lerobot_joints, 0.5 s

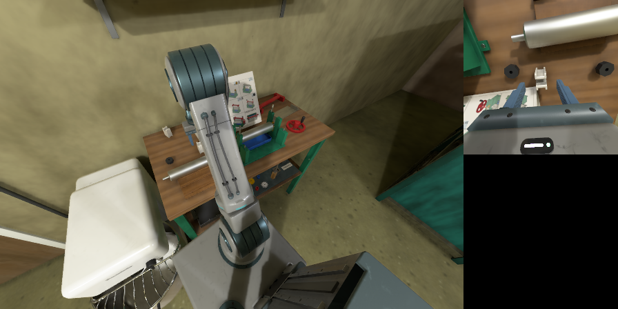R joints 7 25 -9 106 5 49 -6, 529 -117 82, 0 0 -100, 21 98 0, 64. Torso joints 478. Base. Head -38 50. Camera -16 102 635, 51 -40 -76, -62 -78 0
{"j1.pos": 6.8, "j2.pos": 25.0, "j3.pos": -9.0, "j4.pos": 106.4, "j5.pos": 4.8, "j6.pos": 48.7, "j7.pos": -6.3, "grip.pos": 59, "t1.pos": 477.5, "forward.pos": 0.0, "left.pos": 0.0, "turn_left.pos": 0.0, "pan.pos": -38.3, "tilt.pos": 49.7}

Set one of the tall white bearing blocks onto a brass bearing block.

{"j1.pos": 6.9, "j2.pos": 25.7, "j3.pos": -8.8, "j4.pos": 106.8, "j5.pos": 5.0, "j6.pos": 47.7, "j7.pos": -6.4, "grip.pos": 46, "t1.pos": 477.5, "forward.pos": 0.0, "left.pos": 0.0, "turn_left.pos": 0.0, "pan.pos": -38.3, "tilt.pos": 49.7}
